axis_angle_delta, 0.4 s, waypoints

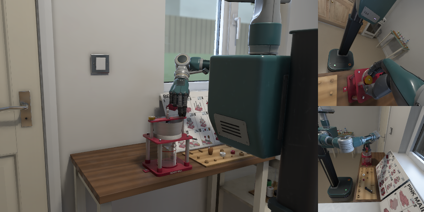R 494 -77 225, -1 0 -100, -77 64 0, 32, tips 15 23 124, 23 71 126, 6 70 125, -10 40 66, -22 39 60. Base. Camera -410 549 445, 86 -49 -18, -49 -87 2

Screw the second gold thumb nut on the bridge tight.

position: 0.0 0.0 0.0; rotation: -0.83 -0.18 -0.53 0.2; gripper: 0.7; thumb: 0.1 1.0 -0.1; index: 0.0 -0.8 -0.1; middle: 0.0 -0.7 -0.1; ring: 0.0 0.0 -0.2; little: 0.1 0.0 -0.2
base: 0.0 0.0 0.0
